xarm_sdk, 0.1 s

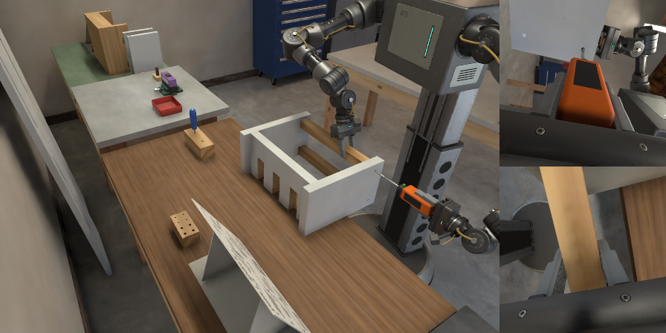R 332 28 169, -7 33 -94, 98 19 0, 38. L 271 342 170, 18 -98 -1, 0 -1 100, 42. Base. Camera 1064 979 937, -27 -76 -59, -94 33 -1
right.set_servo_cartesian([331.9, 27.7, 169.0, -179.9, -19.4, 101.2])
right.set_gripper_position(292)
left.set_servo_cartesian([270.7, 341.8, 170.1, 90.4, 0.2, 10.4])
left.set_gripper_position(323)
base.move(0.0, 0.0, 0.0)

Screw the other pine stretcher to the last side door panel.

right.set_servo_cartesian([328.3, 39.1, 170.8, -179.8, -20.1, 101.2])
right.set_gripper_position(216)
left.set_servo_cartesian([271.7, 333.9, 171.4, 89.6, -0.1, 10.3])
left.set_gripper_position(246)
base.move(-0.2, 0.0, 0.0)
